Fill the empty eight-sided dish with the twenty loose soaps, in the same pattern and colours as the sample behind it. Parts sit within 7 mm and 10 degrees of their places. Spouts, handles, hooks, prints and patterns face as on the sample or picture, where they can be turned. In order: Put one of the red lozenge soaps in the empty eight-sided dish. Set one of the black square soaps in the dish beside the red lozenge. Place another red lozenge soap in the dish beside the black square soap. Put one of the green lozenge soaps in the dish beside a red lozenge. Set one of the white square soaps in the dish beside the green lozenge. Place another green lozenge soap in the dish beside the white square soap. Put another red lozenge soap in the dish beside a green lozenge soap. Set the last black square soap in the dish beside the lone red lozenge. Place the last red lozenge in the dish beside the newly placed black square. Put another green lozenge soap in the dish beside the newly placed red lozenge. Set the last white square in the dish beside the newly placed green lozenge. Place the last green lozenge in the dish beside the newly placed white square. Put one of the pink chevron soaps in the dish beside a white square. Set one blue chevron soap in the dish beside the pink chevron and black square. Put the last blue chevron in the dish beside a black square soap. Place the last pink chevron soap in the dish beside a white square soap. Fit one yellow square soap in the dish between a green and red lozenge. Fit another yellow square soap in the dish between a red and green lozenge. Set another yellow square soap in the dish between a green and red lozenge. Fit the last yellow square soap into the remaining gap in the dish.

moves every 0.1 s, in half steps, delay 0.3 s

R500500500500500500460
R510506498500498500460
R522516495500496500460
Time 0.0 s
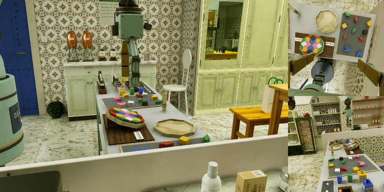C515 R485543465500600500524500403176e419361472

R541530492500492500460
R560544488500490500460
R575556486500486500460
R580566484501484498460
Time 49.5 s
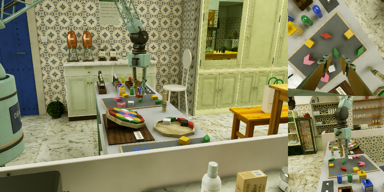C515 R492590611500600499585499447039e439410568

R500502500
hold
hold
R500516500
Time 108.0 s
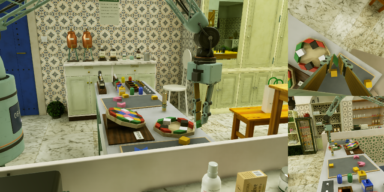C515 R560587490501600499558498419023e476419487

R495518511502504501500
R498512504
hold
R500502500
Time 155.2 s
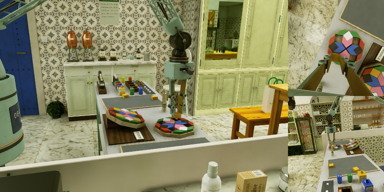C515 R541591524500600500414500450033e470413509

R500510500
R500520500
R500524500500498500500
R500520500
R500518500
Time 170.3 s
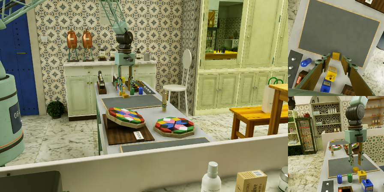C515 R468591639500600499411500454049e423412586

hold
R498516499
R500532500
R500536500
R501526498
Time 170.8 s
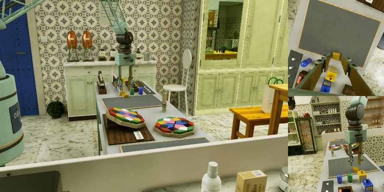C515 R468591639500600500411500454049e423412586

R500514500
R500508500
hold
R500500500500500500460
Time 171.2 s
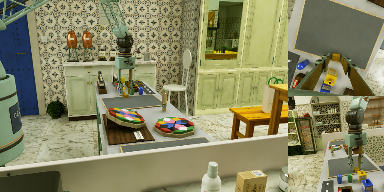C515 R468598638500600500411500454049e425417588

R500500500500500500460
R500500500500500500460
R500500500500500500461
hold
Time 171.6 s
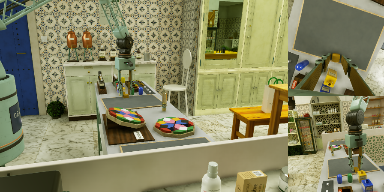C515 R468599639500600500411500454045e425417588

hold
hold
hold
R500482500
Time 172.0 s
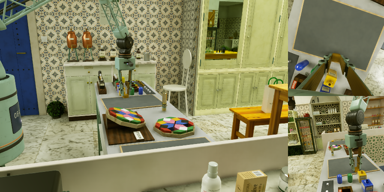C515 R468599639500600500411500454033e425417588

R501464498
R508444482
R517442462
R531456433
R541480409
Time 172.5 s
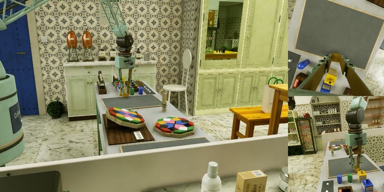C515 R468594638500600500411500454033e423412585

R547498396499498502500
R546500394
R545500395
R546500398
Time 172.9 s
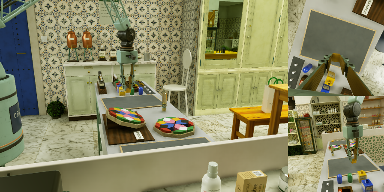C515 R475586623500600501412500453033e429404573

R546500398
R547500396496498498500
R547500396
R546500398
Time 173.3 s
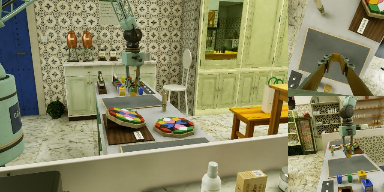C515 R485586601500600501412500453033e437401560

R544500397
R547500396
R547498396
R547500396498498499500
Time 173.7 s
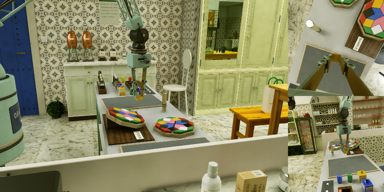C515 R495586579500600501412500452033e445399546

R544502397
R545502395
R547500396
R546498398496498500500
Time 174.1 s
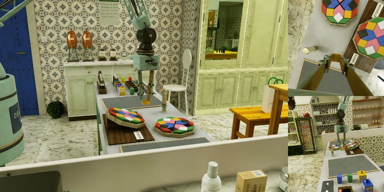C515 R505586557500600502413501451033e452399530

R546500398
R547500396
R547500396
R546500398497498497500
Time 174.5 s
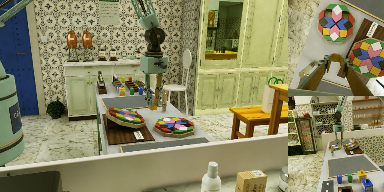C515 R514586535499600501413500450033e459400515

R546500398
R544502399
R541506411
R533512427
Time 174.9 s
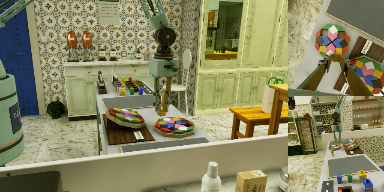C515 R524586513499600501414500449033e463402500

R521518453
R512520473
R507518490
R502510496
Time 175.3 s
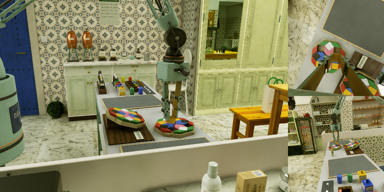C515 R532588495499600501414500449033e467406490

R500504500
hold
hold
R500510500
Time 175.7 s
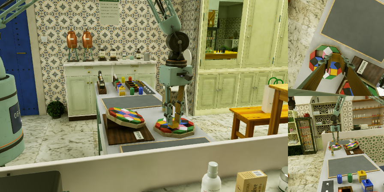C515 R533591493500600500414500449033e469408489

R500520500
R502524501
R502520501
R500516500
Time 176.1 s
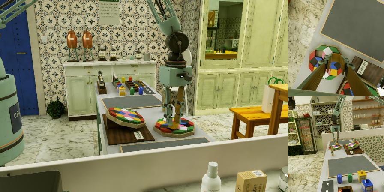C515 R533593493500600500414500449033e470409489

R498514499
R500508500
R500504500500498500510
R500502500500498500505
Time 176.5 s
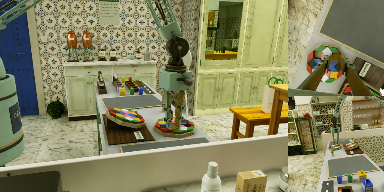C515 R533597493500600500414500449033e471412489

R500502500500500500500
hold
hold
hold
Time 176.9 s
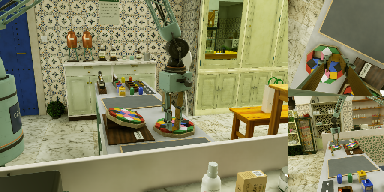C515 R533597493500600500414500449039e472412489

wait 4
R500484500
R502466495
R512450475500496500500
R522450451500492500510
R534466430502490501500
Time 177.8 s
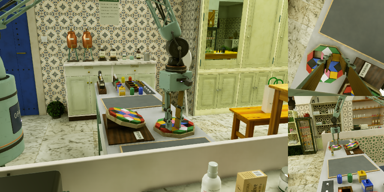C515 R533594493500600500414500449039e470410489

R537484418501488503500
R541502409499486502500
R541502409498486499500
R543500410499488497500
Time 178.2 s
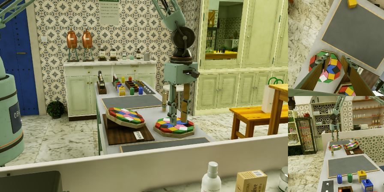C515 R539587479500600501418500443049e469408480

R541500409498488499500
R541502409498486499500
R542500412497486497500
R541502411497486497500
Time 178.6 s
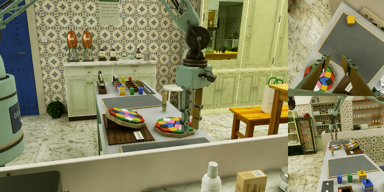C515 R548587460499600501424500435049e472413467

R541502411497488497500
R541500409498488499500
R542502412498488499500
R539506419497488497500
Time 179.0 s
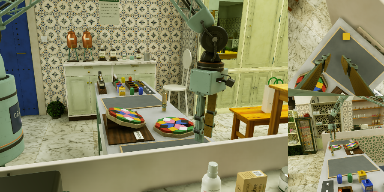C515 R557587441499600501431500428049e474420456

R531512433497490497500
R521518453497492497500
R515522472
R508518488
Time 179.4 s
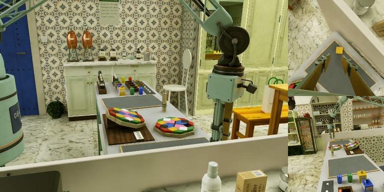C515 R565588424499600501438500422049e477429446

R502510496
hold
hold
R500500500
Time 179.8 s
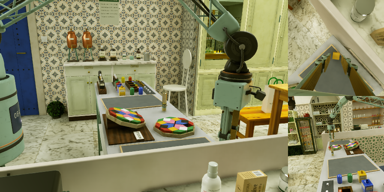C515 R567591420500600500439500421049e478433443

hold
hold
R500516500500498500500
R500530500
R500536500
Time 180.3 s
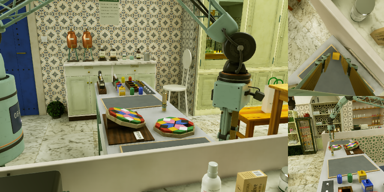C515 R567591420500600500439500421049e478433444

R500528500
R500514500
R500508500
hold
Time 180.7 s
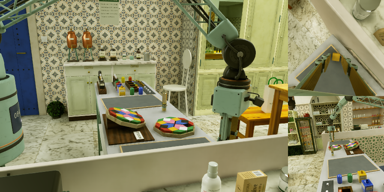C515 R567597420500600500440500420049e480437443

R500500500500500500460
R500500500500500500460
R500500500500500500460
R500500500500500500460
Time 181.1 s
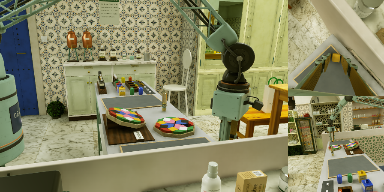C515 R567599420500600500440500420049e480437443

R500500500500500500464
hold
hold
hold
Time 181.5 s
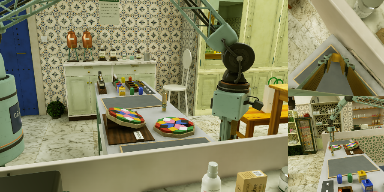C515 R567598420500600500440500420034e480437443

R500484500
R498464504
R495442520500502500500
R493438541500506500500
R487456571499510502500
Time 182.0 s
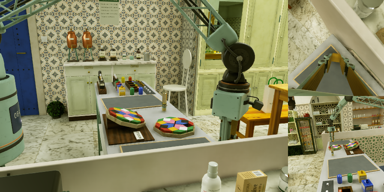C515 R567597420500600500440500420033e479435443

R485482596501512503500
R484498609501514503500
R481498610501514503500
R481498610502514501500
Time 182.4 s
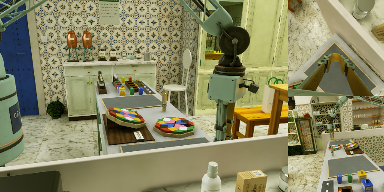C515 R565586431501600500435500424033e476425452

R482500608502514501500
R480500607504514502500
R480500607503514503500
R482500608504514502500
